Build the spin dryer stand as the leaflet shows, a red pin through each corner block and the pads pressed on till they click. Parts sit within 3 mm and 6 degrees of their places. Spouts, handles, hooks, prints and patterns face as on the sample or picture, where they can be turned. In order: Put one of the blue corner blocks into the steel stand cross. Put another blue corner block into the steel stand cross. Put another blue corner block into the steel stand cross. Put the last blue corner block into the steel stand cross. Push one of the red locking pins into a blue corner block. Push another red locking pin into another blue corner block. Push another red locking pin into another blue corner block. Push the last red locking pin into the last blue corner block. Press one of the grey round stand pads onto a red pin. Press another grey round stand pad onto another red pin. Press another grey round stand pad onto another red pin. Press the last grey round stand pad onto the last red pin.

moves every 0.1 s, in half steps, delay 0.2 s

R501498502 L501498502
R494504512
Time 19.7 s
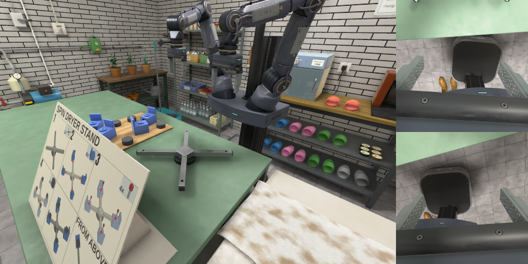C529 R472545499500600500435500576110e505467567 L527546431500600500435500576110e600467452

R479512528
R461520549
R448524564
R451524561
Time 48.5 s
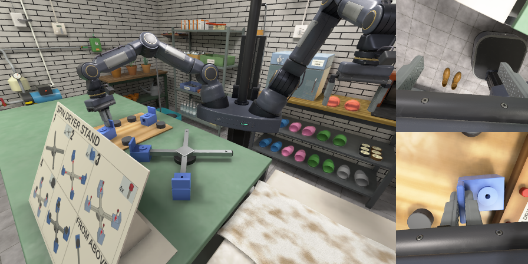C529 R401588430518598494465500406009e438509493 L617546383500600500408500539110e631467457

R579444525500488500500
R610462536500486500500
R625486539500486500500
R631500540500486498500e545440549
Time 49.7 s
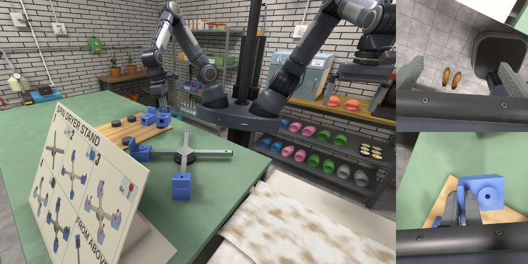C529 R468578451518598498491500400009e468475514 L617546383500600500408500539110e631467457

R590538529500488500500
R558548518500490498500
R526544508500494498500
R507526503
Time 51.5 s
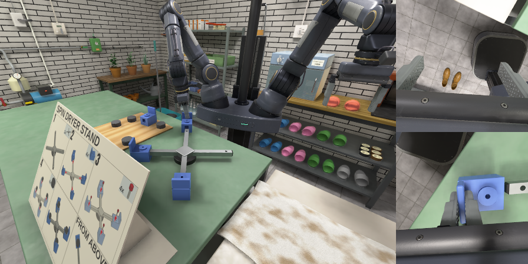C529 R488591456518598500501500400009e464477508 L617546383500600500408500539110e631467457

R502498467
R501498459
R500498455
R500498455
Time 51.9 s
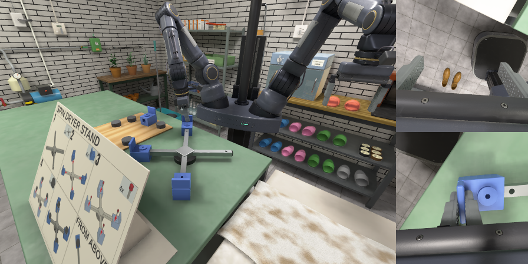C529 R488592449518598500502500400009e460480503 L617546383500600500408500539110e631467457

R502498465
R501498473
hold
hold
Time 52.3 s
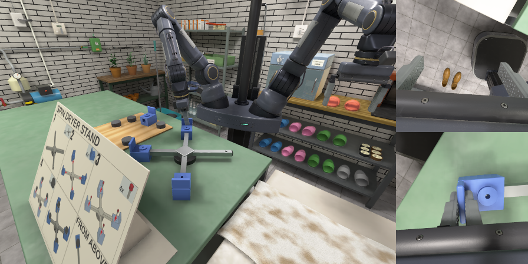C529 R488592441518598500502500400009e458483497 L617546383500600500408500539110e631467457

R500498500
hold
R500498500500500500511
hold
hold
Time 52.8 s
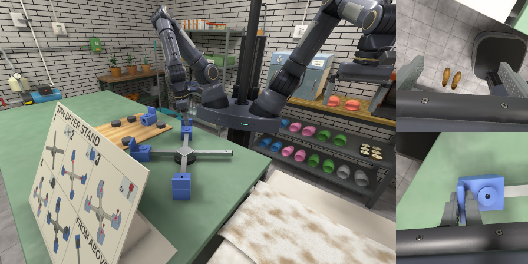C529 R488592441518598501502501400009e458483497 L617546383500600500408500539110e631467457

hold
hold
hold
hold
hold
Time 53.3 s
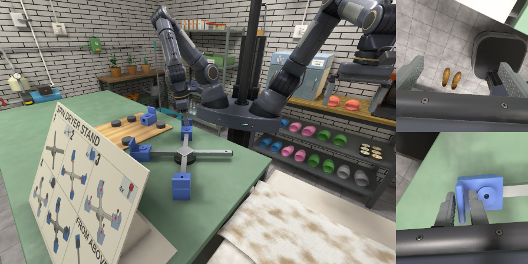C529 R488591440518598501502500400020e458483497 L617546383500600500408500539110e631467457

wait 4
R500478502498504500500
R497454505498508502505
R482430513501514506500
R464422525501520508500
R434440542501526508500
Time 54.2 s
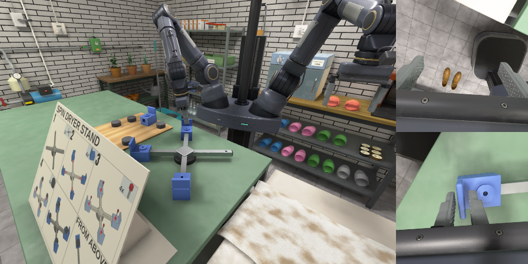C529 R488586441517599499498500400020e463478502 L617546383500600500408500539110e631467457

R410468556501528508500
R400494564502528510500
R398506565502528510500
R396512567504528510500
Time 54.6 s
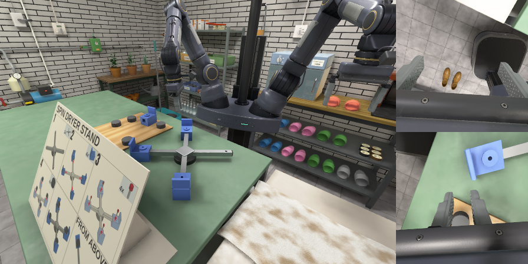C529 R473575450511599498480500402025e474471515 L617546383500600500408500539110e631467457

R396514567504528510500
R405512561504524510500
R418510553504520510500
R436506542503516508500
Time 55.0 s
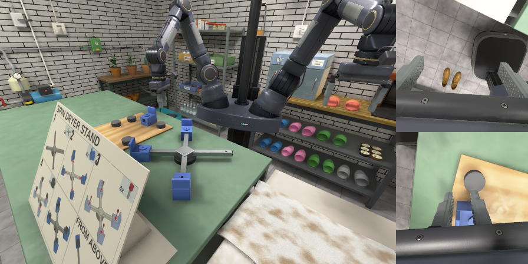C529 R452578463504600498461500408025e477470518 L617546383500600500408500539110e631467457

R458504530503512504500
R480502516
R495500505500502502500
R500498502
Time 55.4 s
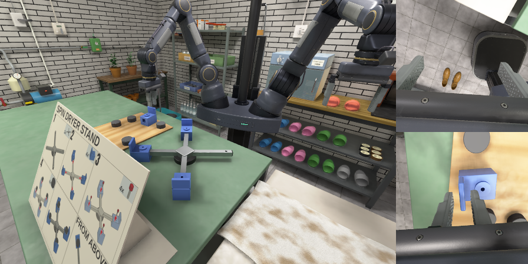C529 R440580471501600500451500413025e476471519 L617546383500600500408500539110e631467457

hold
R500502502
R500522500
R498544500e461520497
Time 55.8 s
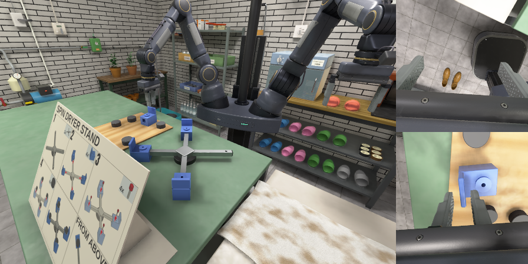C529 R440579471500600500451500413025e476470519 L617546383500600500408500539110e631467457

R498548502
R500540502
R502522502
hold
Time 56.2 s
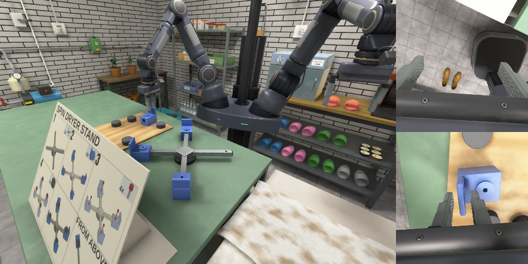C529 R439588471500600500451500413025e469474518 L617546383500600500408500539110e631467457

R500500502
R500500502500500500476
hold
hold
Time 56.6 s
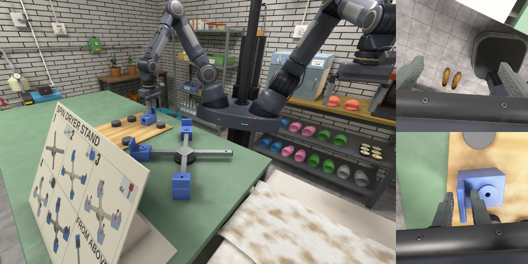C529 R439590471500600500451500413025e468475517 L617546383500600500408500539110e631467457

hold
hold
hold
hold
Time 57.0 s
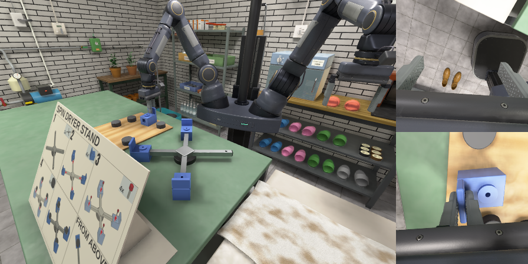C529 R439590471500600500451500413009e468475517 L617546383500600500408500539110e631467457

hold
R502474502500502500500
R504450499500506500500
R514422485500512500500
R531414468500518500500
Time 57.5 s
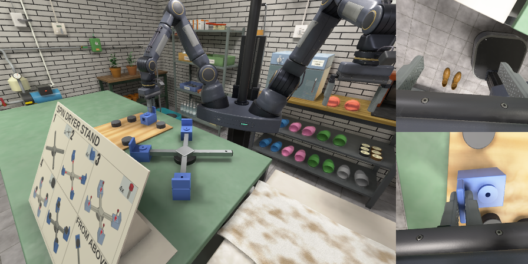C529 R439585471500600500450500414009e471473518 L617546383500600500408500539110e631467457

R553430442500522500500
R574460422500524500500
R584486410498524500500
R586498410498522498500
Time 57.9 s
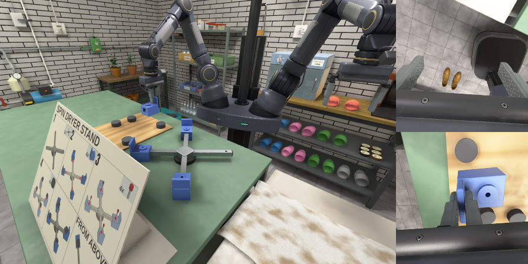C529 R449572460500600501437500422009e478470518 L617546383500600500408500539110e631467457

R592500411498524498500
R594500412500524498500
R597498416500524500500e459526430
R599500418498526500500
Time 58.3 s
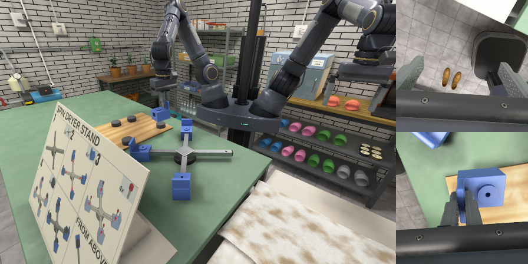C529 R467572441500600500426500433009e470473509 L617546383500600500408500539110e631467457

R600500424498526500500
R603498427498524498500
R606498431500524498500
R608500432500524498500
